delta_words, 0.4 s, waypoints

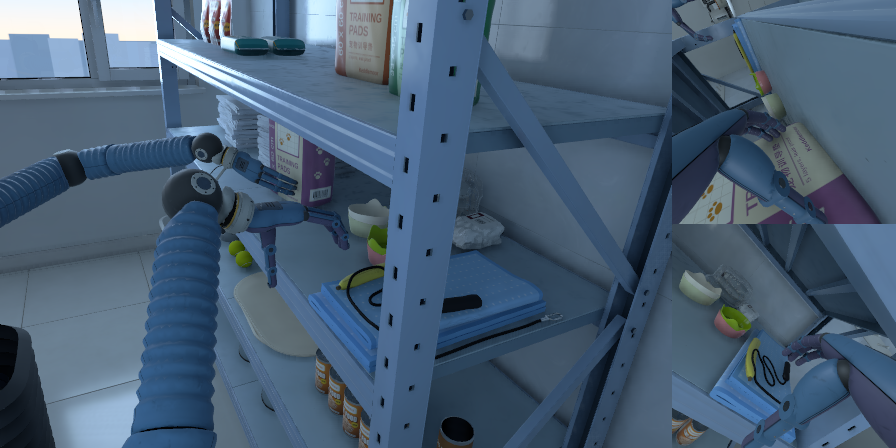R -38 402 754, 42 89 18, 82 -45 35, 116, tips 15 -28 138, 23 111 142, 6 111 142, -11 112 137. L -147 474 1378, 77 42 48, -53 -1 85, 116, tips 16 28 138, 23 -111 143, 6 -111 142, -10 -112 137. Camera 532, 2 40 92, 100 -4 0

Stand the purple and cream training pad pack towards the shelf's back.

R away 1 tipaway 0t500500500i500500500m500500500r500499500 L right 35 up 1 away 37 cw 13t498498501i500500500m500500500r499500500
